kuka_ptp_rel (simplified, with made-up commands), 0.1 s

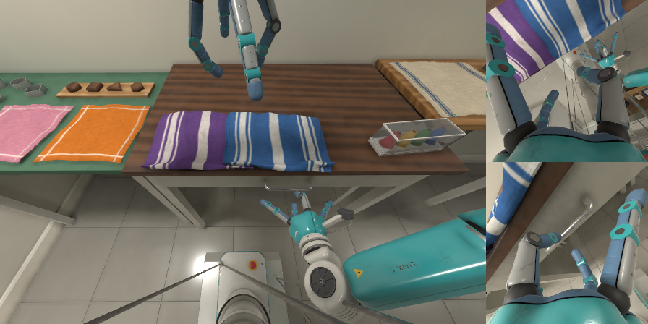R joints 29 19 -114 79 -34 -86 -46, 310 -152 777, 88 -2 -47, -47 3 -88, 27, tips 0 -20 123, 92 0 112, 0 20 123, -92 0 112. L joints 79 25 -73 98 -98 84 9, 394 4 1100, -1 -9 -100, 22 -97 9, 44, tips 0 29 123, 96 0 108, 0 -29 123, -96 0 108. Torso joints 631. Base. Head -1 56. Camera 147 -1 1213, 56 -1 -83, -1 -100 0

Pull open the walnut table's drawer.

R: PTP_REL {A1 0.17, A2 -0.04, A3 0.15, A4 -0.27, A5 0.13, A6 0.36, A7 0.02}
R: GRIP(27.5)
L: GRIP(44.5)
